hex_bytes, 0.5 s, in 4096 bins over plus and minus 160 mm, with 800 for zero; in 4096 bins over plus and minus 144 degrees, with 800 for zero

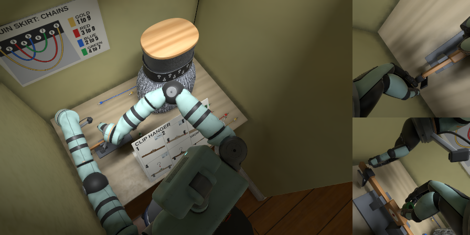R -245 1033 367, 3 100 2, -71 1 70, 16, tips 13 24 105, 18 51 106, 3 55 105. L -347 1042 295, 40 68 -62, 62 -69 -36, 2, tips 13 -32 105, 18 -46 105, 4 -47 105. Base. Camera 1890, 8 91 41, 100 -9 0

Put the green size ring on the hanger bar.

7FD7FD89E7F4810800FB4800800800800800800800800800800800800800800800F92800800800800800800800800800800800800
